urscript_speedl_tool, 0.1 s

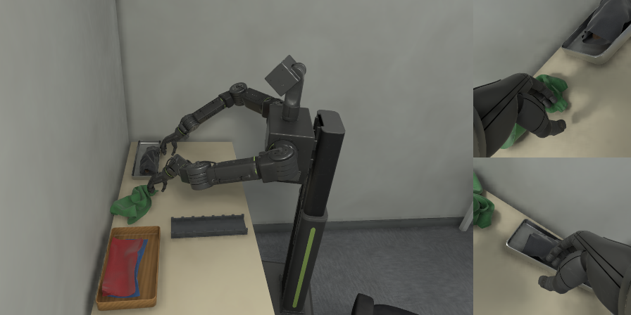R -277 964 1568, -6 99 -10, -100 -5 3, 26, tips 13 20 104, 18 58 106, 4 58 105, -10 59 102, -23 61 92. L -296 1044 1366, -4 100 5, 100 5 -6, 30, tips 12 -18 104, 17 -60 106, 3 -60 105, -11 -61 102, -23 -62 92. Base. Camera 1069, 4 52 85, 100 -7 0

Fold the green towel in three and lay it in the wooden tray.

speedl(in_tool([0.000, 0.000, 0.000, 0.00, 0.00, 0.00]), a=5) # right
rq_move(174) # right
set_thumb([0.000, 0.000, 0.000]) # right
set_index([0.000, 0.000, 0.000]) # right
set_middle([0.000, 0.000, 0.000]) # right
set_ring([0.000, 0.000, 0.000]) # right
set_little([0.000, 0.000, 0.000]) # right
speedl(in_tool([-0.004, -0.015, 0.033, -0.08, 0.00, -0.01]), a=5) # left
rq_move(159) # left
set_thumb([0.000, 0.000, 0.000]) # left
set_index([0.000, 0.000, 0.000]) # left
set_middle([0.000, 0.000, 0.000]) # left
set_ring([0.000, 0.000, 0.000]) # left
set_little([0.000, 0.000, 0.000]) # left
set_base([0.000, 0.000, 0.00])
